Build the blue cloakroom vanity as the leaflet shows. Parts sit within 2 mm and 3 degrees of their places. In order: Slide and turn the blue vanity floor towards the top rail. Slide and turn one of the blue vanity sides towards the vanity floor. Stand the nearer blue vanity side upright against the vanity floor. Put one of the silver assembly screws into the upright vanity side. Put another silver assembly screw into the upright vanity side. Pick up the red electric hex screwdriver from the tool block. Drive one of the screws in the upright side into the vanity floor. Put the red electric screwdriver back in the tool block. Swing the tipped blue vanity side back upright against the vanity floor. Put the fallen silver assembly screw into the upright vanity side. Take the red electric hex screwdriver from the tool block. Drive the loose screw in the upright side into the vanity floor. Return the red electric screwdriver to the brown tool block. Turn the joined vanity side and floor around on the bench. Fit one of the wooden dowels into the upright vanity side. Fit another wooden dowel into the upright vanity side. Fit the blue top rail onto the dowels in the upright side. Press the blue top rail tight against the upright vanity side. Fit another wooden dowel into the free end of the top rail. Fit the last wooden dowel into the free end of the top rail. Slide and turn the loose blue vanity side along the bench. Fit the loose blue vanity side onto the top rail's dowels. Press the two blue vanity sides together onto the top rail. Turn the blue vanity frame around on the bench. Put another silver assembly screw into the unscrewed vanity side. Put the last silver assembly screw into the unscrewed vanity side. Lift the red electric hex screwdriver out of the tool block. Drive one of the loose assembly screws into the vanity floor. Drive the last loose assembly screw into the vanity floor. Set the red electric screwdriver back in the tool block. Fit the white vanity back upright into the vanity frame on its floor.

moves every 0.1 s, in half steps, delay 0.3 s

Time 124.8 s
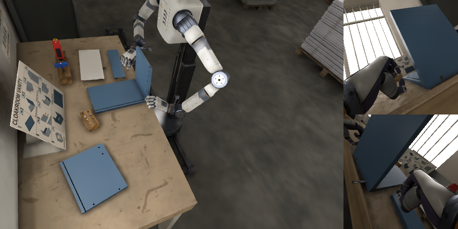C550 R464740544482588457466453419000t521544580i517547624m506544575r490541566l477539560e472711668 L497742470415549520551585511009t517470606i518435608m506457574r490460566l478461560e598677469

L397480449503496467500
L391484455500494467500
L395490462497492466500
L408494466497490469500
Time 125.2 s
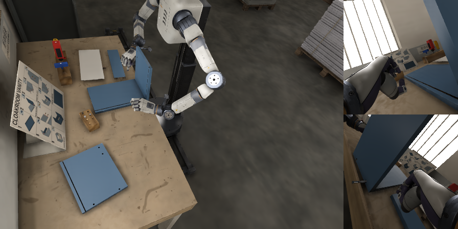C550 R464740544482588457466453419000t521544580i517547624m506544575r490541566l477539560e472711668 L478737458426562525566573514009t517470606i518435608m506457574r490460566l478461560e586672459

L418496472496490472500
L427496478496490474500
L437498483496490479500
L443498484495490482500
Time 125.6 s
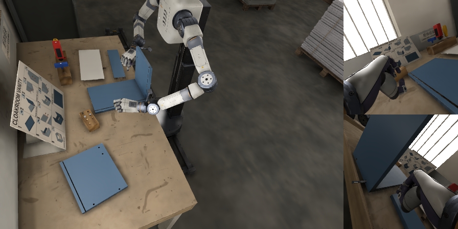C550 R464740544482588457466453419000t521544580i517547624m506544575r490541566l477539560e472711668 L458736450440577521580557518009t517470606i518435608m506457574r490460566l478461560e573671454

L444500486494488480500
L439498486493488478500
L438502487495486477500
L429502486493484474500e414482491
